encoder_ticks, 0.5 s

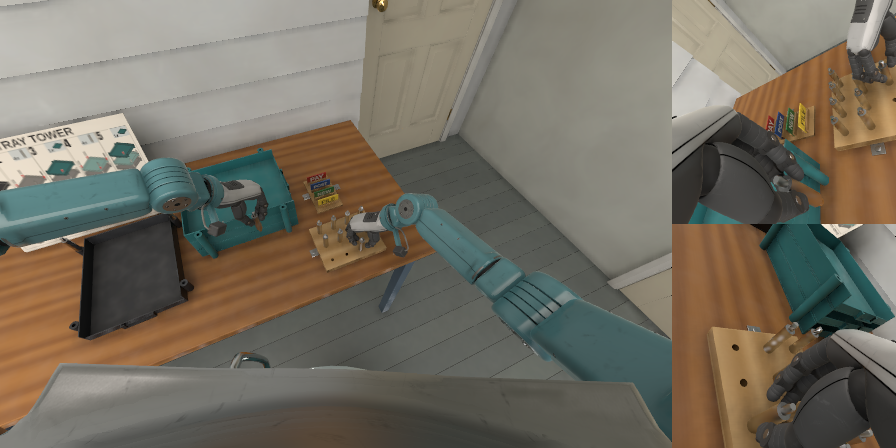R joints 36 12 -45 59 58 -51 -49, 485 -58 61, 0 0 -100, 40 92 0, 20, tips 15 29 124, 24 63 125, 6 64 125. L joints 63 56 -86 107 49 -42 32, 461 204 201, -1 -1 -100, -84 54 0, 8, tips 15 -35 125, 24 -58 125, 7 -57 125. Torso joints 433. Base. Camera 103 2 717, 56 2 -83, 3 -100 0
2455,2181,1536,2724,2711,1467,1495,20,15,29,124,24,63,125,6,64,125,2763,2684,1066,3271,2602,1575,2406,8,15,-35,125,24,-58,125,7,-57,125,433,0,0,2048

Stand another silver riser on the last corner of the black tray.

2455,2181,1536,2723,2711,1467,1495,4,15,35,124,24,54,125,6,54,125,2763,2684,1066,3271,2603,1575,2406,0,16,-39,124,23,-56,125,6,-55,125,433,0,0,2048
